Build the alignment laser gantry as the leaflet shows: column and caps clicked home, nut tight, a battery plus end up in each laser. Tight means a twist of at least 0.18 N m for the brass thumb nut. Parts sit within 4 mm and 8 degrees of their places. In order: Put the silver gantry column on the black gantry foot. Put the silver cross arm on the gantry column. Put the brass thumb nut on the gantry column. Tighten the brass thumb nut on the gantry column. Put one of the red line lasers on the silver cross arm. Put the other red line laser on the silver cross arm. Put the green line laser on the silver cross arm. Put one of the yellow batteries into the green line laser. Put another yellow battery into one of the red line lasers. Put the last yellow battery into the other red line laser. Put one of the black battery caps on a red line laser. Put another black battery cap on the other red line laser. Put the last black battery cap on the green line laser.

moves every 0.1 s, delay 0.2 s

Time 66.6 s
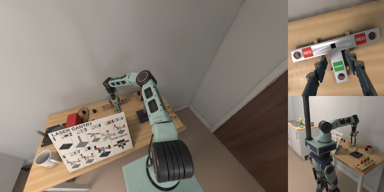C545 R430682402495599510591500542054e504579354

R500508500e499507501
hold
hold
R500500500501500500460
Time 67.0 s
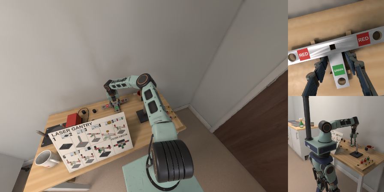C545 R430686402495599510591500542054e504583354

R500500500501500500460
R500500500500500500460
R500500500500500500460
R500500500500500500462
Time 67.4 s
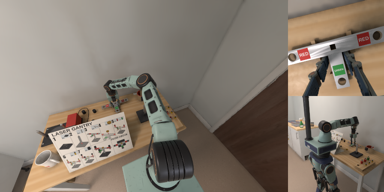C545 R430686402495599511591500542037e504582354

hold
hold
hold
R500490500
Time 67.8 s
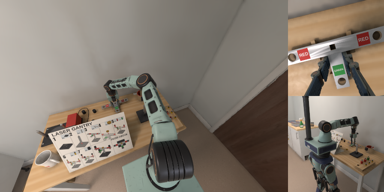C545 R430686402495599511591500542037e504582354

R501479499
R506469497
R513465494
R525463490
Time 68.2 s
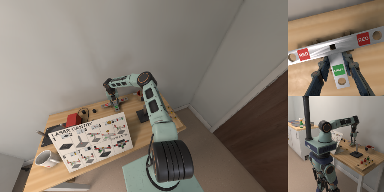C545 R431679401495599511591500542037e507577354

R536463485499501500500
R543466481
R546468480
R548471479
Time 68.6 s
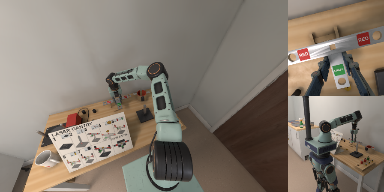C545 R446663395494599512591500541037e523561352

R549473478
R550474478499501500500
R549475478
R549477478
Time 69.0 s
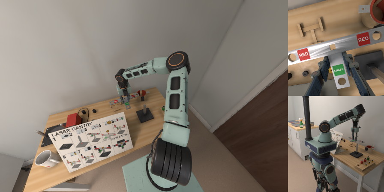C545 R464653387494599511591500541037e539550346

R550479478
R552482478
R551485478
R545492480e534492465
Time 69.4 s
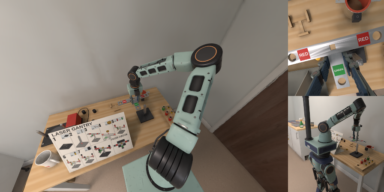C545 R486643377494599511591501541037e558539332

R537501483499501500500
R525510490
R513513495
R504509498
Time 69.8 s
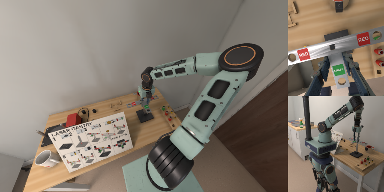C545 R505642369494599510592501540037e574534316

R500502500
hold
hold
R500501500
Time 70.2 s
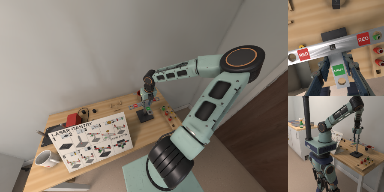C545 R507645368495599510592501540037e574535316

R500503500501500500500
R501504500
R501505499
R500505499
R499505500
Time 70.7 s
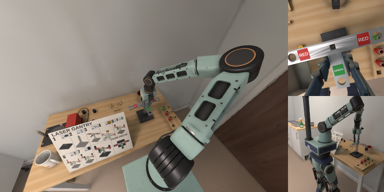C545 R507646368495599511592500540037e574535317

R500504500
R500504500
R500504500
R500504500
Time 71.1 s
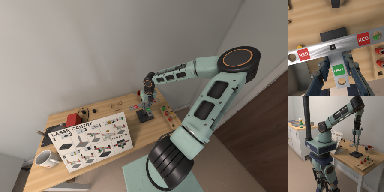C545 R507649368495599511592501540037e574536318

R500504500
R500504499
R500504500
R500503500
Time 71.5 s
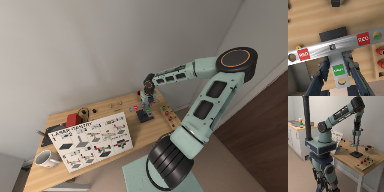C545 R507651368495599511592500540037e574537319

hold
R500499500
hold
hold
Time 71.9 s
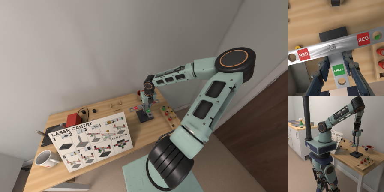C545 R507652368495599511592500540037e574537319

hold
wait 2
R500500500500500500513
hold
hold
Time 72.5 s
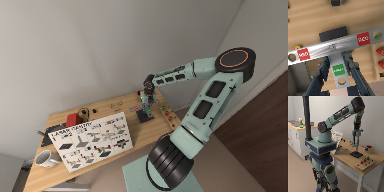C545 R507652368495599511592500540037e574538320

hold
R500497500
R500487500500499500500
R500474500
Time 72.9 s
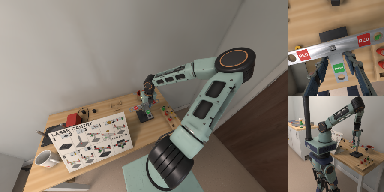C545 R507652368495599511592500540050e574537319

R500461501500497499500
R500451501500496499500
R499443502500496500500e503486478
R499439502499496500500e503489481
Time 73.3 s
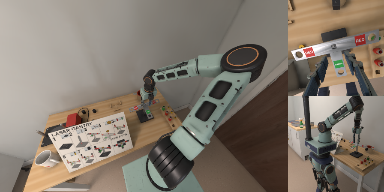C545 R507638368495599511590500543050e574531312

R498438503499495499500e499489486
R497437505499494499500e495490491
R495438507499493499500e492491496
R493441509499493500500e488492502
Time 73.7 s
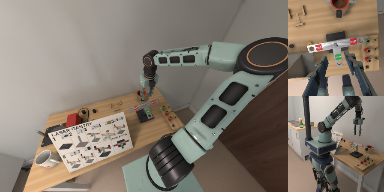C545 R506612369495599510587499549050e574526305

R491449512499493500500e485493508
R489458514499492499500e482496514
R486472517499492499500e481499520
R484485520499493499500e480502524
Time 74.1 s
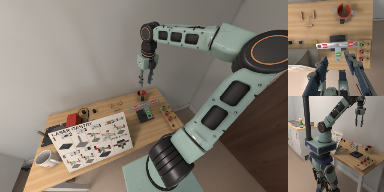C545 R503587373494599508581500558050e568523307

R482500524499493499500e481507528
R479516526499492499500e482513531
R476531527500492499500e483518533
R474541526500491499500
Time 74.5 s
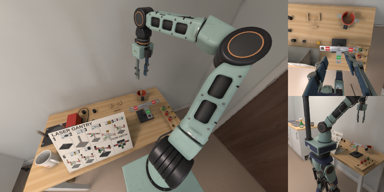C545 R495583382494600506574500567050e560526319

R474545520500491500500
R474547513500490500500
R474549505501489499500
R474551496501488499500
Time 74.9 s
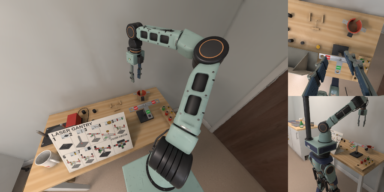C545 R484601392495600503564501576050e552536333

R474552486500487500500
R475552477500487500500
R478548470500487499500e495518512
R480547465499487499500
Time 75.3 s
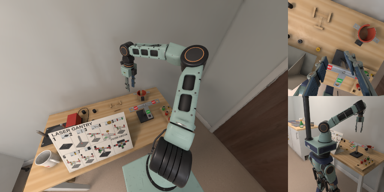C545 R473623389496600502549500587050e548545340

R481548465499488499500
R483549466500489499500
R484551469500489499500
R487553473499490500500
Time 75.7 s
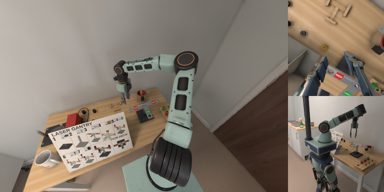C545 R464645374499600501531500595050e543552346

R490553480499491500500
R494547487500493500500
R497535493500496500500
R499522497500498500500
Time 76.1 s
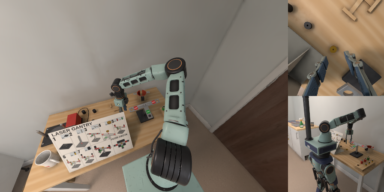C545 R459668364500600500517500599050e536562351

R500510500
R500503500
hold
hold
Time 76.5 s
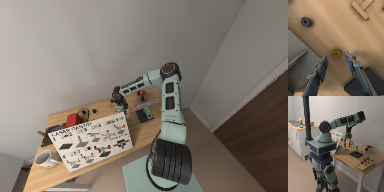C545 R458677363500600500514500599050e535566352

R500508500500500500495
R500516500
R500518500e494506502
R500516499e491500501
R500515499e492500501
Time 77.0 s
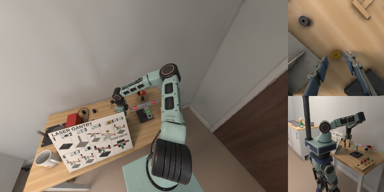C545 R458681363500600500514500599045e533568353

R500513500
R501507500
R501502500
hold
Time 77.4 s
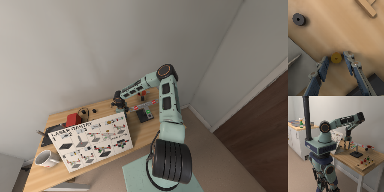C545 R458687363500600500514500599045e531569354

R500500500500500500460
R500500500500500500460
R500500500500500500460
R500500500500500500465
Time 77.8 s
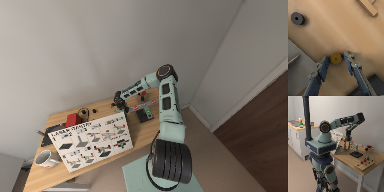C545 R458687363500600500514500599040e531569354

hold
hold
hold
hold
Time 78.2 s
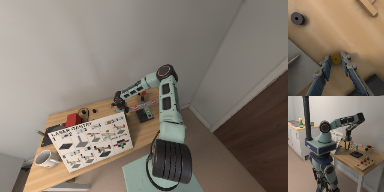C545 R458687363500600500514500599028e531569354

R500488501500499500500
R500475503500498500500
R503463511500495500500
R506457521500493500500
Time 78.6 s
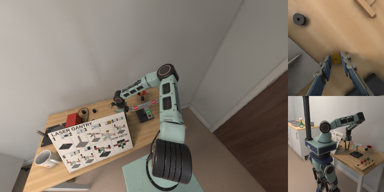C545 R458682363500600501513499599028e532566353

R509456532500491500500
R511457541500489500500
R512461545500489500500
R513464546500489500500
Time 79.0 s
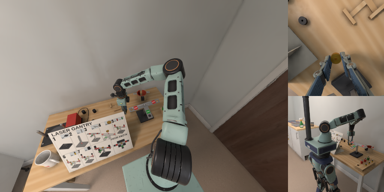C545 R462663376500600500499500600028e538559350

R516466540501488499500
R519467532501489499500
R522465522501489500500
R526464512501489500500
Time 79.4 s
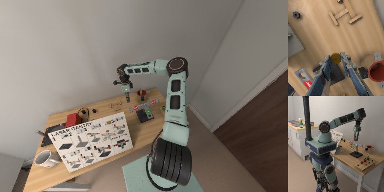C545 R469647393500600500482500598028e541557348

R530464500501489500500
R532465490500489500500
R535467480499490499500
R536469473499490499500
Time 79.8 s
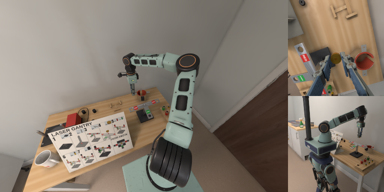C545 R480633395499600501468499595028e548552344

R535479472500490500500
R531491473499491500500
R526507478499491500500e527503484
R520521483499491500500
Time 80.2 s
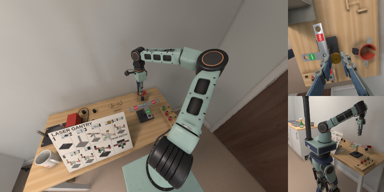C545 R497622383499600501452499588028e566542330

R513533488499492500500
R508539492499494499500
R503534496500496500500
R501523499500497500500
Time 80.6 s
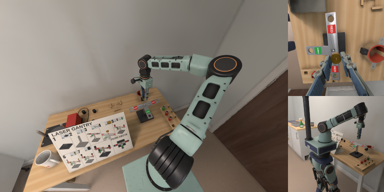C545 R503636377500600500442500582028e574548328

R501512499
hold
hold
hold
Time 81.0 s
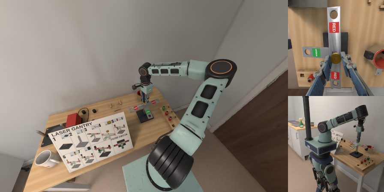C545 R504642377500600500440500580028e574551329

hold
R500500500
R500502499501500500500
R500504499
R501505499
R500505499
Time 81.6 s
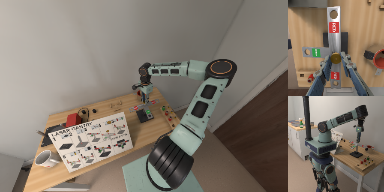C545 R504643377500600500440500580028e574551329

R499505499
R499504499
R500503500
R500503500
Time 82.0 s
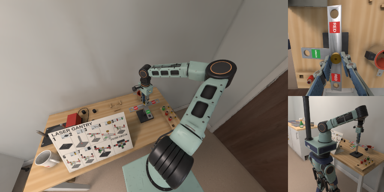C545 R504645376500600501440500580028e574552330

R500504500
R500505500
R500503500
R501502500
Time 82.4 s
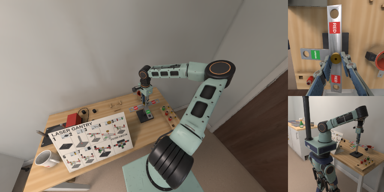C545 R504647376500600500440500580028e574553330

hold
R500500500
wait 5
R501500500500500500504
hold
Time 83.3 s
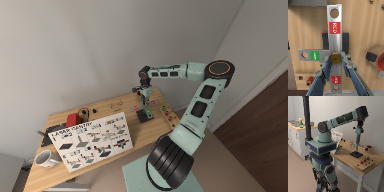C545 R504647376500600500440500580028e574553330

R501500500501501500500
R501500500501512500500
R501500500500527500500
R501500500500540500500
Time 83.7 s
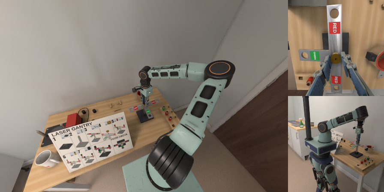C545 R504647376500600501446499584028e574552330

R501500500500550500500
R501500500499553499500
R501500500499554499500
R501500500499554500500e489486498
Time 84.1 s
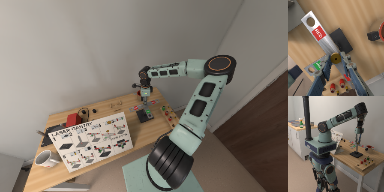C545 R504647376501600501512499599028e570545329

R501500500500555500500
R501500501499555499500
R501500501499554499500
R501501501500554499500
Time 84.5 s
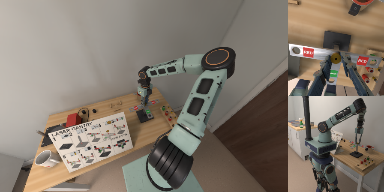C545 R504647376501600500581500558028e565538328

R501501501500555500500
R502501501500554500500
R502501501500554499500
R502501501499554499500
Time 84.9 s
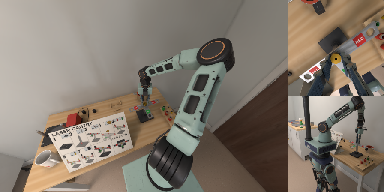C545 R503647376500600499600500491028e560533326

R502501501499555499500
R502501501500555499500
R502501500500554499500e484489496
R503501500499553499500e490494498
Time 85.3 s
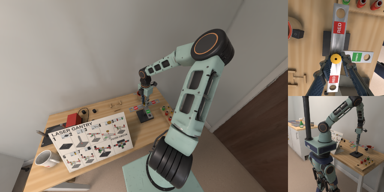C545 R503647376499600499552500415028e551525324

R503501500499553499500
R503501500499546499500
R503501500499536498500
R503501500499525498500
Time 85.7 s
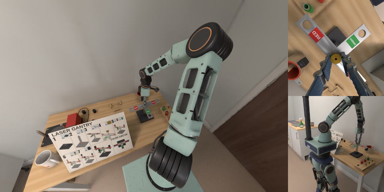C545 R503647376498600500480499402028e546522322

R503501500500517499500
R503501500500509499500
hold
hold
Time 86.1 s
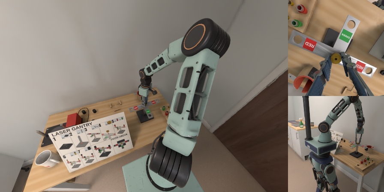C545 R503647376499600500454499411028e542520322

hold
R503500500500500499510
hold
R502500500
hold
